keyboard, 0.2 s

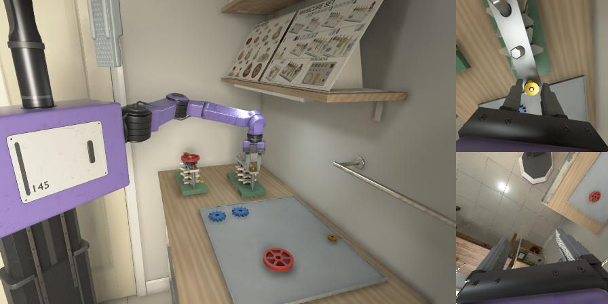R -148 -10 240, 0 100 0, 55 0 84, 94. L 119 433 1137, 0 100 0, 98 0 -21, 38. Base. Camera 572, 0 30 95, 100 -1 0

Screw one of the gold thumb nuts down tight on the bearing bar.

L> q1
